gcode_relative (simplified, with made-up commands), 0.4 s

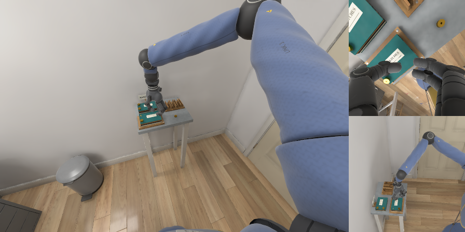R 780 30 86, 1 1 -100, -58 -81 -1, 24, tips 0 -23 157, 15 23 159, -15 23 159. Base. Camera 141 -14 589, 75 -10 -65, -13 -99 0

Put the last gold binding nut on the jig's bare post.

G91 G1 X25.2 Y-98.8 Z-31.4 A-0.2 B-0.1 C0.0 S25.6
M100 (thumb) 0.0 0.8 0.7
M100 (index) 0.0 -0.8 0.5
M100 (middle) 0.0 1.1 0.5
